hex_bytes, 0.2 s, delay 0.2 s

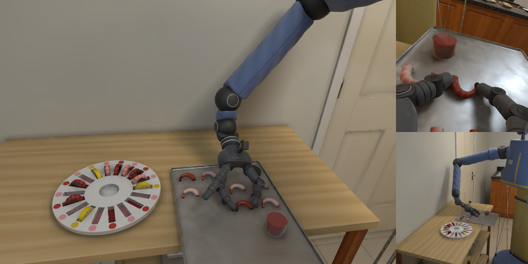R 155 540 564, 18 42 -89, -95 -16 -26, 84, tips 0 -27 176, 15 125 157, -15 36 179. Base. Camera 567, 2 49 87, 100 -3 0

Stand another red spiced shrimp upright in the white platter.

8278137EF8017F67FF8E180080080080080080080080C804800800800
